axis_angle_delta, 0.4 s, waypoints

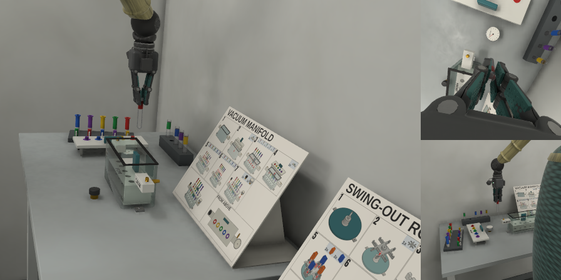R 751 -80 235, 1 0 -100, 99 -14 1, 10. Camera 124 -1521 576, 51 82 -28, 86 -50 10

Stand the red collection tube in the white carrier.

position: -8.1 -7.7 0.5; rotation: -0.36 0.93 -0.02 0.8; gripper: 0.8
